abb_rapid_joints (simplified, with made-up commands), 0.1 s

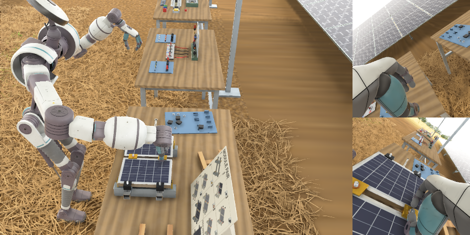R joints 101 62 -93 72 127 -71 -85, 727 -460 117, 1 1 -100, 9 100 1, 5, tips 24 40 133, 27 77 135, 8 54 92. L joints 4 56 49 133 69 -97 14, 444 524 291, 0 1 -100, -100 0 0, 40, tips 21 -28 153, 33 -89 155, 9 -88 155. Torso joints 503. Base. Camera 807 -1739 1232, -1 83 -56, 100 3 2
T_ROB_R: MoveAbsJ [101.3,62.3,-92.8,72.1,127.3,-71.3,-84.9], v10, fine, tool0;
T_ROB_R: g_MoveTo 5.1;
T_ROB_R: Set_thumb [24.2,40.0,133.4];
T_ROB_R: Set_index [26.7,76.5,135.2];
T_ROB_R: Set_middle [8.0,54.5,92.4];
T_ROB_L: MoveAbsJ [3.6,56.0,49.0,132.7,69.2,-96.5,14.4], v10, fine, tool0;
T_ROB_L: g_MoveTo 39.9;
T_ROB_L: Set_thumb [21.0,-28.1,153.2];
T_ROB_L: Set_index [33.4,-88.8,154.7];
T_ROB_L: Set_middle [8.6,-88.1,154.7];
Set_torso [503.4];
Set_base [0.0,0.0,0.0];

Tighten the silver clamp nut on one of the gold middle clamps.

T_ROB_R: MoveAbsJ [101.7,54.3,-93.0,61.8,125.8,-90.0,-108.0], v500, fine, tool0;
T_ROB_R: g_MoveTo 4.5;
T_ROB_R: Set_index [26.7,75.8,135.5];
T_ROB_R: Set_middle [8.5,54.2,92.3];
T_ROB_L: MoveAbsJ [3.4,55.8,48.9,132.6,69.0,-96.4,14.2], v10, fine, tool0;
T_ROB_L: g_MoveTo 39.7;
T_ROB_L: Set_thumb [21.1,-28.2,153.2];
T_ROB_L: Set_index [33.4,-89.0,154.8];
Set_torso [504.4];
Set_base [0.0,0.1,0.0];
